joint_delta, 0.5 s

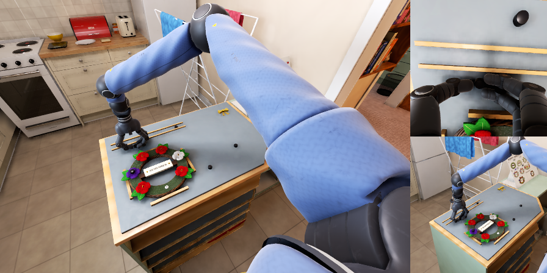R joints 103 13 -126 81 -59 17 -110, 871 -35 14, 0 0 -100, -1 -100 0, 16, tips 0 -21 158, 15 19 160, -15 15 159. Torso joints 660. Base. Camera 132 -43 682, 64 -35 -68, -48 -88 0

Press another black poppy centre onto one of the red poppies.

R500500500501500500500490t500507500i500496500m500499501
